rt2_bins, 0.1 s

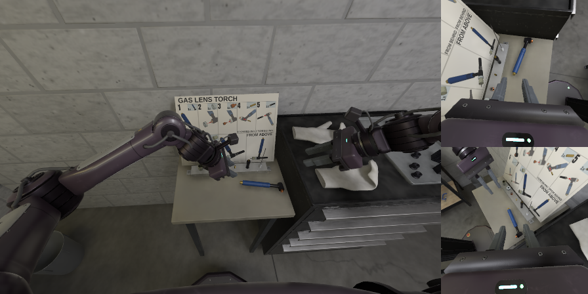R 438 -290 241, 32 59 -75, 88 -47 0, 37. L 470 -64 147, 18 -53 -83, -98 -13 -13, 32. Base. Camera 133 -6 651, 66 -4 -75, -6 -100 0

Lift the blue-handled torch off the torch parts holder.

0 128 128 128 128 128 128 168 129 110 117 129 132 119 180 128 128 128
